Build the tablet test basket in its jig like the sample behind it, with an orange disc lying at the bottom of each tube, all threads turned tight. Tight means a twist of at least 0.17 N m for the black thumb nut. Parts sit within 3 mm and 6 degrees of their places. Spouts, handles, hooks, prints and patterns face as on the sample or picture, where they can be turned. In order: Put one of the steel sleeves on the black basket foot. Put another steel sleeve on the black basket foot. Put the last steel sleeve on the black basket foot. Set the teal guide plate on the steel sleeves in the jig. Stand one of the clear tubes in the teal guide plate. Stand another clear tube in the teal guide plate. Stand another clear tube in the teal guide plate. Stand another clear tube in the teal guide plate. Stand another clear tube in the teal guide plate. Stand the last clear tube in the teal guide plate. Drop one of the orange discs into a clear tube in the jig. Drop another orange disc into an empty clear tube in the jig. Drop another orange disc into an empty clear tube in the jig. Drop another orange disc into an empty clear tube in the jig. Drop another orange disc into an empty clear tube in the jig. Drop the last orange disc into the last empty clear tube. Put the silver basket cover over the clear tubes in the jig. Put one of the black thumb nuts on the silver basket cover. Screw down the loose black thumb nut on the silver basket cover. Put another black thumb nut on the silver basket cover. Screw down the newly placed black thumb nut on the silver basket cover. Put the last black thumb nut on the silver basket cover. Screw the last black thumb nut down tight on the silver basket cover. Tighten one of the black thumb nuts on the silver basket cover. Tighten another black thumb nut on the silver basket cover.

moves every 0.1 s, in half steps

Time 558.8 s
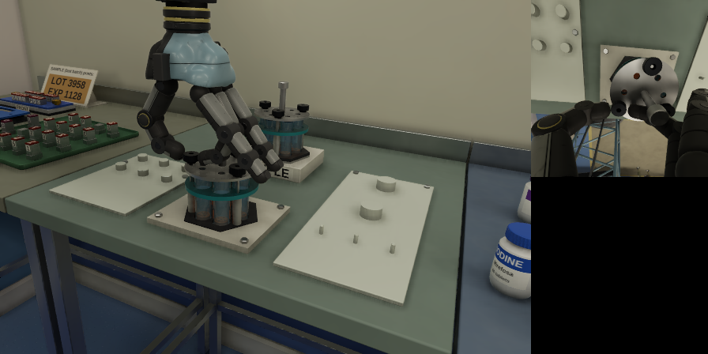C522 R474550384500600500591500459025t500474658i530619662m500523660r470625657e414397437

R500500500500504500500t500505500m500495500
R500500500500506500500t500499500m500495500
R500500500500524500500t500501498m500496497r500499501
R500500500500564500500t500505497i500496503m500491495r500495504
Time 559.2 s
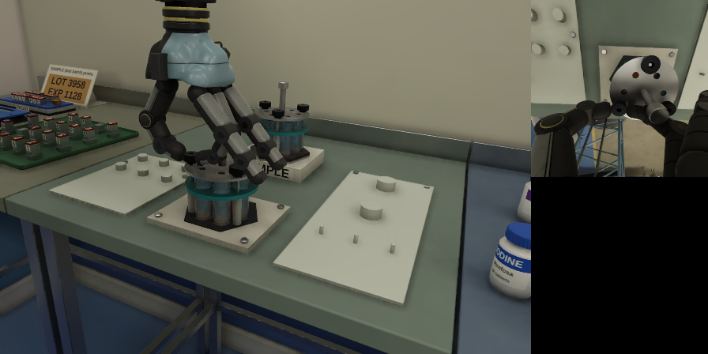C522 R474550384501600500589500455020t500476658i530624657m500520661r470625657e416395437

R497500501500596500500t500508496i500492507m500487493r500491507
R500500500500608500500i500492506r500492506e600434473
R500498500499610502500t500508497i500492506m500487494r500492506
R499498502500612500500i500492506r500492505
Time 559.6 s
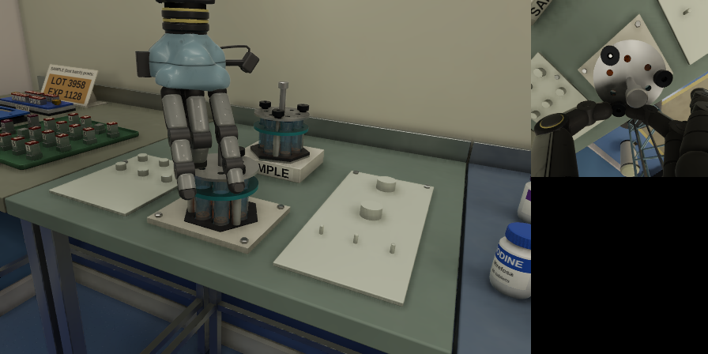C522 R473550384501600500539500408018t500477657i530616664m500518659r470616664e437381432

R499500502500612500500i500492505r500492505
R500498500500610500500i500492505r500492505
R500498500502610501500i500492505r500492505
R500500500502610501500t500508496i500492505r500492505
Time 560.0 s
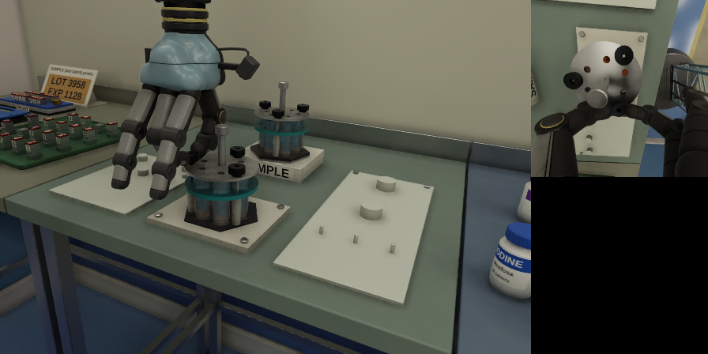C522 R473550385501600500449501414017t500477658i530606671m500518660r470605671e458371421

R500500500499594502500i500493504r500492504
R500500500499552502500r500493504
hold
Ri500498501r500496502
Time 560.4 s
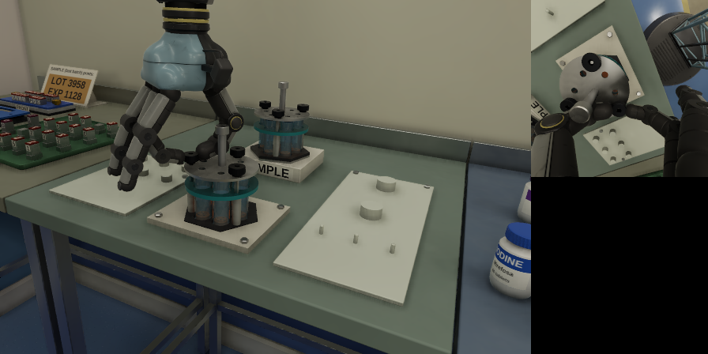C522 R473550385500600500417500445017t500478657i530599675m500518660r470597676e468368414

hold
hold
hold
R501500498
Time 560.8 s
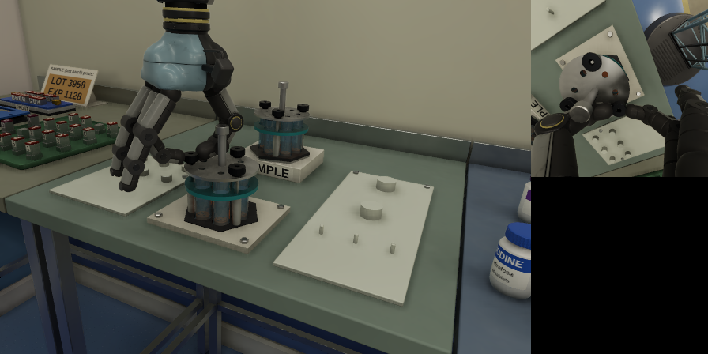C522 R473550385500600500417500444017t500478657i530598675m500518660r470594677e468368414

hold
hold
R501500498500498500500t500507497i500499500m500489495
R501500498500496500500t500503499m500495498
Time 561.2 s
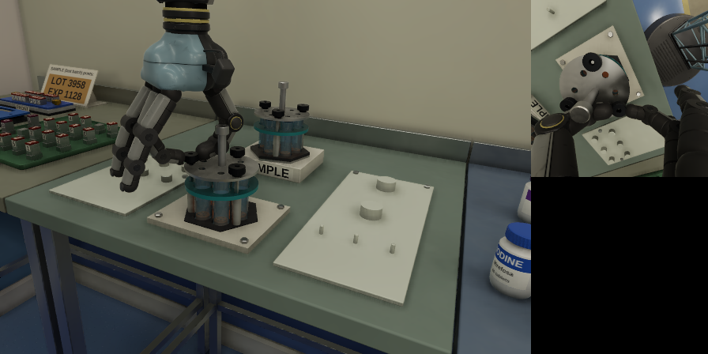C522 R473550385500600500418500443017t500478657i530597675m500518660r470594677e468369414

R501500498500494500500t500499500i500501500m500499500
R501500498500488500500i500501500m500501500
R500500500500452500500t500499500
R500502500500410500500t500499500e438522545
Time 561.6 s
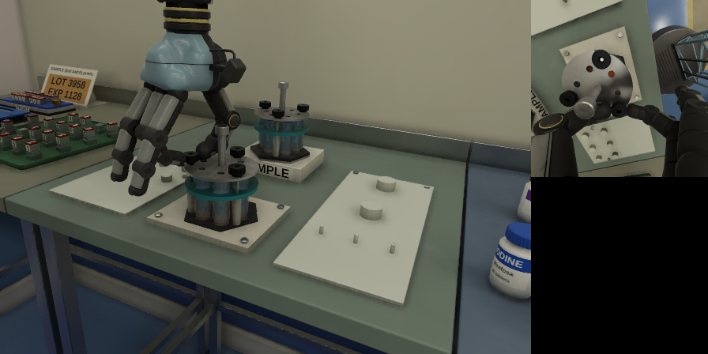C522 R474550385500600500435500424021t500476658i530598675m500521661r470594677e465369416

R500502500500390500500t500498500m500502500
R500500500500388500500t500497499m500502499
R500498500500390500500
R498500499500390500500t500498500i500503498r500504498
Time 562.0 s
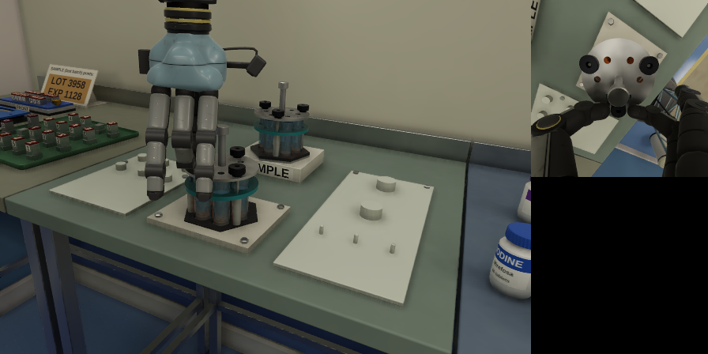C522 R474550385500600500503500400025t500474657i530598675m500522660r470594677e445377428

R500500500500390500500t500500501i500514492m500501500r500516491
R500500500501390498500t500501501i500520487r500517491
R503500499503392499500i500518487r500516490
R501500498500398500500i500510492r500515489
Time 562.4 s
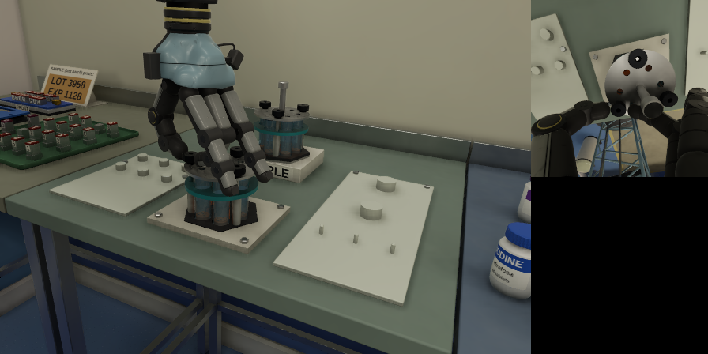C522 R474550384500600500582500442026t500474658i530615665m500523660r470613666e421391436

R500500500500434500500i500508493r500513490
Ri500508494
R501502498500498500500i500508493
Ri500505496r500501499
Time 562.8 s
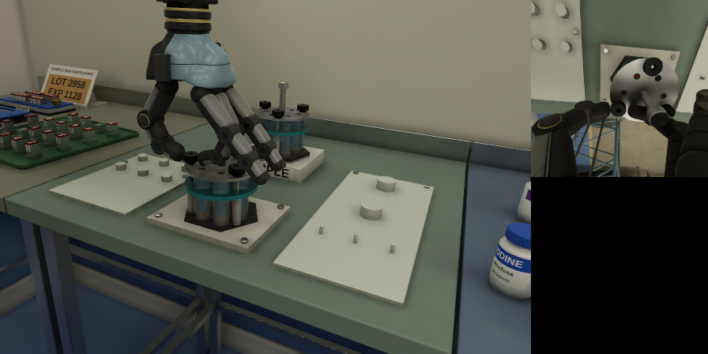C522 R474550384500600500592500460026t500474658i530623659m500523660r470624658e414397437

R500500500t500502500i500503497m500499500
R500498500501502498500t500505500m500496500
R500500500501504498500t500505500
R500500500500506500500t500499500m500496501
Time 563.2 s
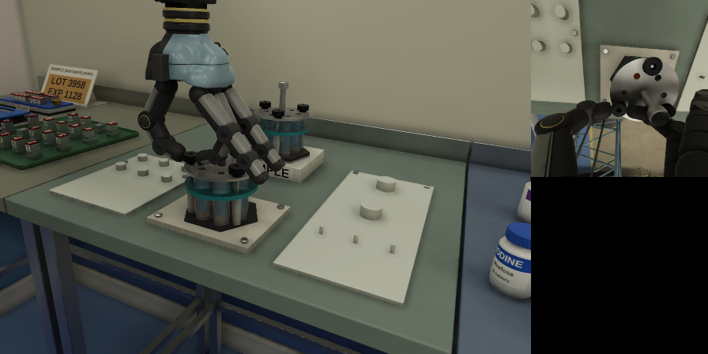C522 R473550385500600500591500458020t500477658i530621660m500520660r470624657e414397437

R502500501500510500500t500500499m500500501
R500500500500542500500t500503498i500502498m500495498r500498502e535474495
R500502500500582500500t500507497i500499501m500491495r500494505
R500500500500604500500t500508496i500495504m500487493r500493506
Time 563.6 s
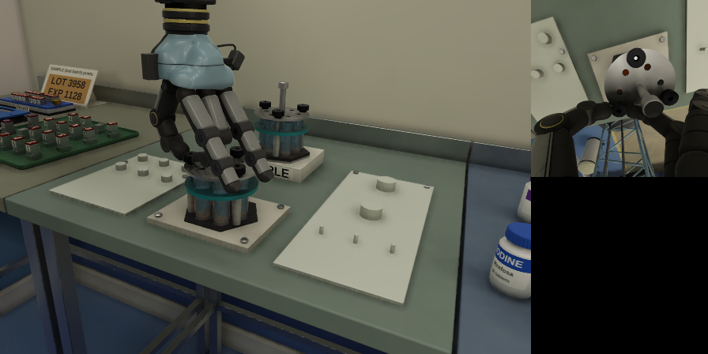C522 R474550385500600500566500425018t500477657i530619662m500519660r470621660e422391436

R500500500500610500500i500493506r500492506e601434471
R500498500500612500500t500508497i500492506m500487494r500492506
R499498502500612500500i500493505r500492506
R500498500502612501500r500492505
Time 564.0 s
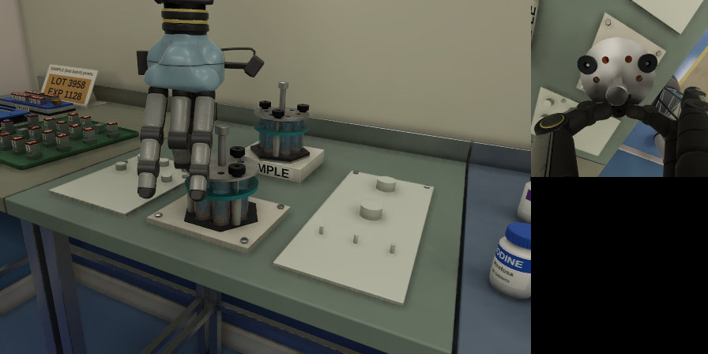C522 R473550385501600500488500401018t500478657i530608670m500519660r470612667e444378429

R500498500502610501500i500499501r500492505
R500498500499610502500r500492505
R500500500499608502500i500501499r500492505
R502498501500574500500
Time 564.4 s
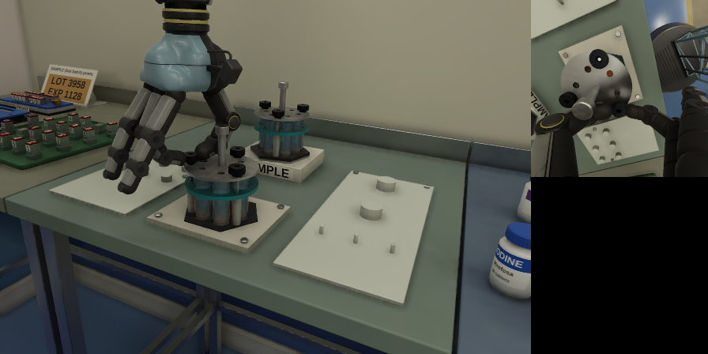C522 R474550385500600500421500439018t500478658i530607671m500519660r470602674e464370416

R500498500500530500500
Ri500497502m500487493
hold
Rt500507497i500497502m500489494
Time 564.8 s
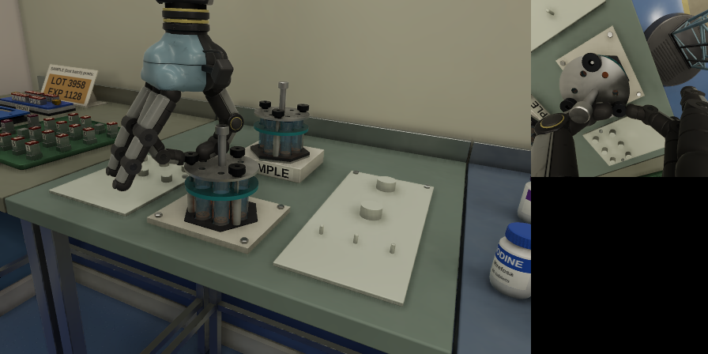C522 R474550385500600500417500444018t500478658i530605672m500519660r470600675e467369415

R500500500500496500500t500503499i500500499m500495498
Rt500499500i500502498m500499500
R500500500500496500500i500503498m500501500
R501500498502492501500t500499500
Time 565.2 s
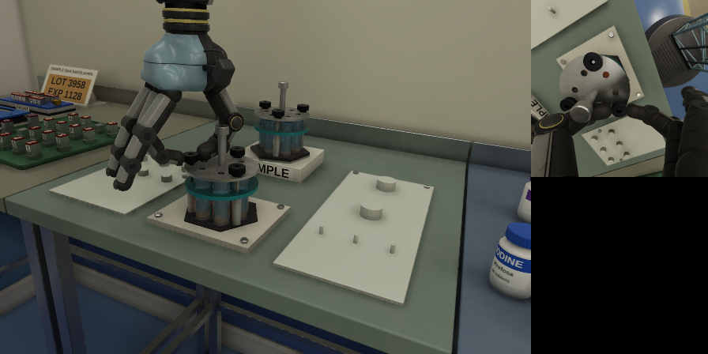C522 R474550385500600500419500442021t500476658i530607670m500520660r470600675e466369415

R501500498500458500500t500499500m500501500
R500500500500416500500t500497500m500502500e444518540
R497500501500394500500t500497500
R498500499500388500500t500497500m500502499
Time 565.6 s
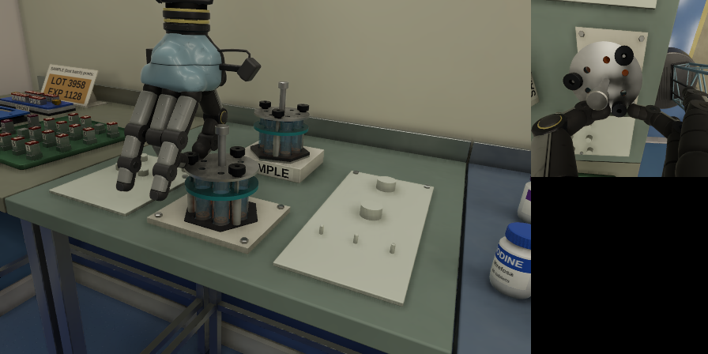C522 R473550385500600500468500405025t500474658i530607670m500522660r470600675e456372422

R501500498500388500500t500499500i500505497r500507496
R501500498500390500500i500511492m500501500r500514491
R500500500500390500500t500501500i500511492r500514491
R502500501501390498500i500510492r500514490
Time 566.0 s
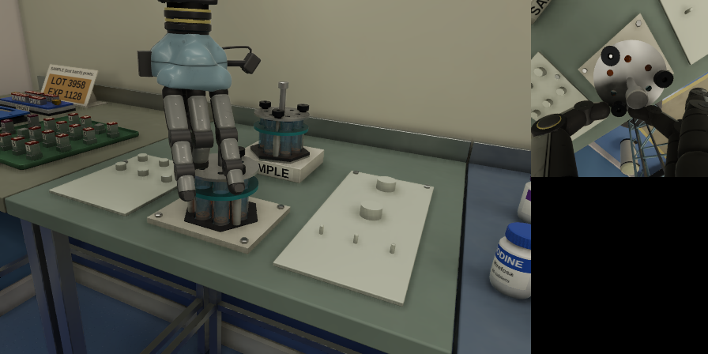C522 R474550385499600500549500413027t500474658i530616664m500524660r470613667e433384433

R503500499501392498500i500509492r500512490
R501500498501394498500i500505496r500510492
R500500500500426500500i500504496
R500500500500470500500i500504496
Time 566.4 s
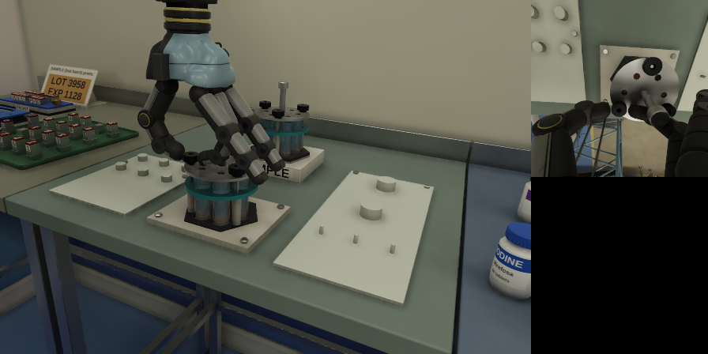C522 R474550385500600500591500459026t500474658i530622659m500524660r470625657e414397437

hold
hold
Rm500499500
R500500500500504500500t500504500m500496500
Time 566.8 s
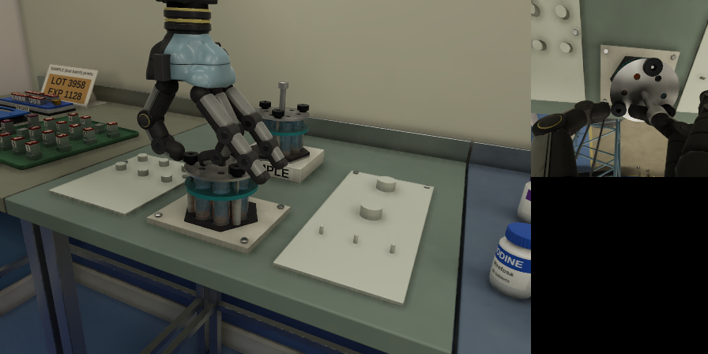C522 R474550385500600500591500459026t500474658i530625657m500523660r470624657e413397438

R500500500500506500500t500505500m500495500
R500500500500512500500m500495500e507496499
R501500498500548500500t500499500m500495500
R501500498500586500500t500501499i500498502m500495498
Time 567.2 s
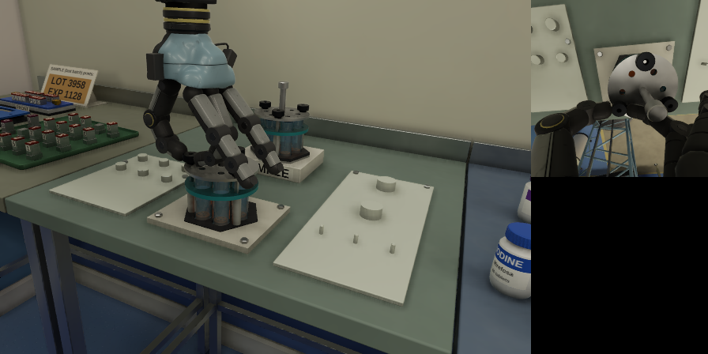C522 R473550385500600500578500437020t500476658i530625657m500520661r470624657e417394437

R500502500500606500500t500505497i500494505m500491495r500496504
R500502500500610500500t500508496i500493506m500487493r500491507e596436473
R497500501500610500500i500492506m500489494r500491507
R499500502500610500500t500509496i500492506m500488494r500492506
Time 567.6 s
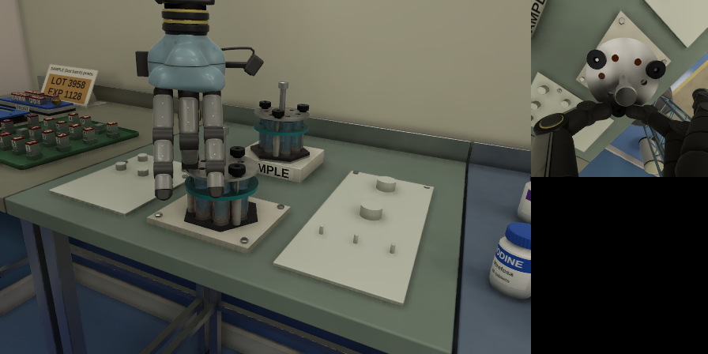C522 R473550385501600500507500400018t500477657i530617663m500518659r470616664e438381431

R499498502500612500500i500492506r500492506
R500498500499612502500i500492505r500492505
R500498500499610502500t500508497i500492505r500492505
R500498500500604500500i500492505r500492505
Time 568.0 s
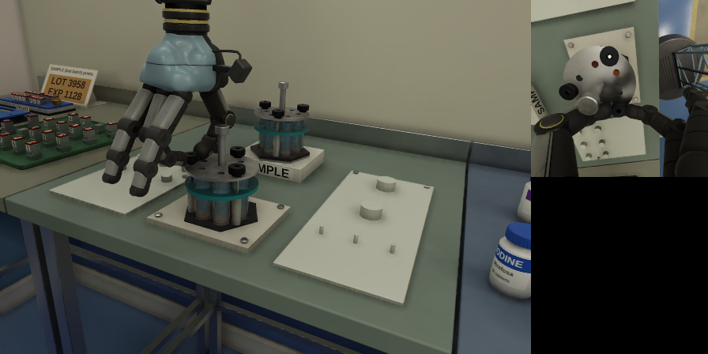C522 R473550385500600500438500421018t500477657i530608669m500518660r470607670e460371419

R500498500500568500500i500492505m500487494r500492505
R500500500500526500500i500492505r500493504
Ri500492504
hold
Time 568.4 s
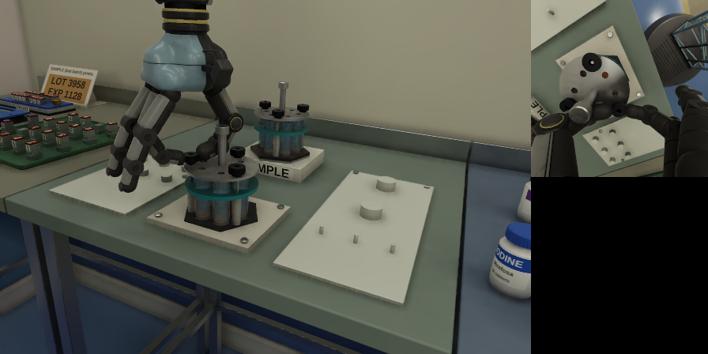C522 R473550385501600500417500444017t500477657i530599675m500518660r470599675e466369415

Rt500506497i500498501m500489495
Rt500502499i500502499m500496498
R500500500500496500500t500499500i500503499m500499500r500501500
R500500500500494500500m500501500
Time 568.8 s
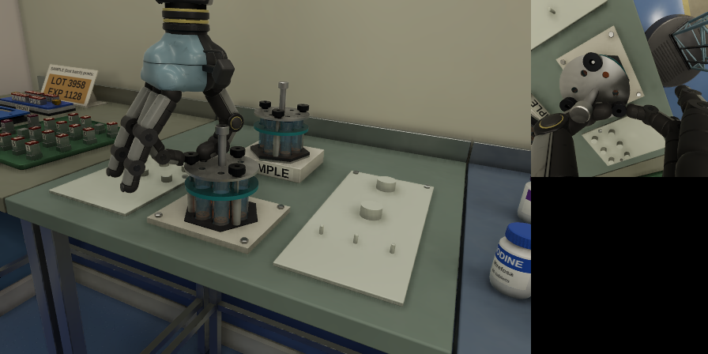C522 R473550385500600500418500442020t500476658i530599675m500519660r470600675e466369415

R500500500500490500500t500499500
R501500498500456500500t500499500m500501500
R501500498500414500500t500497500m500502500e445520538
R498500499500392500500t500497500m500502499
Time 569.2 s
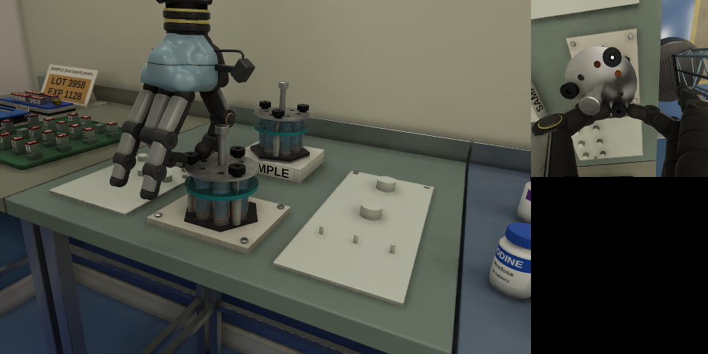C522 R474550385500600500450500413024t500475658i530599675m500521661r470600675e460371420

R498500499500388500500t500497500
R500500500500388500500t500499500i500508495m500502500r500508495
R500500500500390500500t500501500i500515491r500516489
R500500500500390500500i500516490r500517489
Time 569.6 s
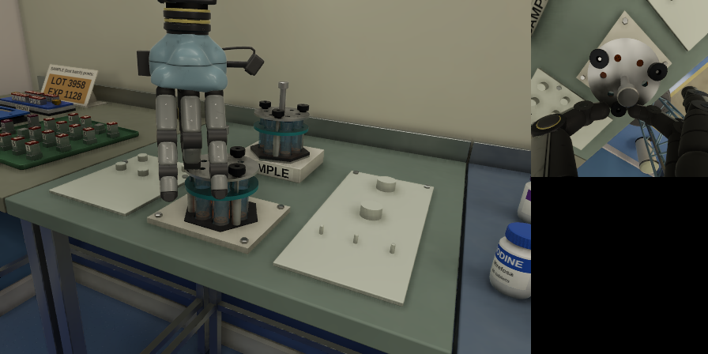C522 R474550385500600500532500405026t500473657i530610669m500523660r470610668e438381431

R501500498500390500500i500515489r500513490
R501500498500392500500i500510492r500510492
R502500501501396498500i500508493r500507494e397576518
R502500501501430498500
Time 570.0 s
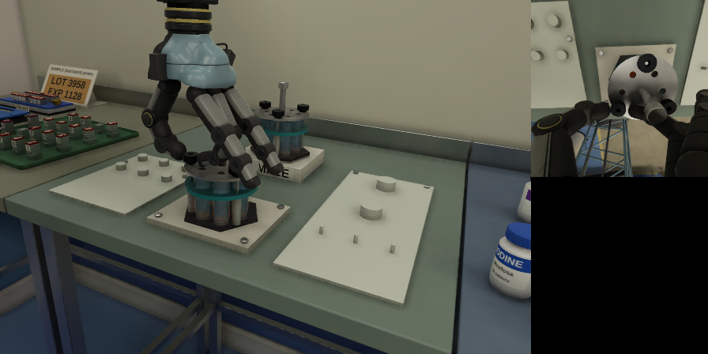C522 R474550385500600500589500455026t500474657i530623659m500523660r470623659e415396437

R500500500500472500500
hold
Rr500501499
Ri500501499m500499500
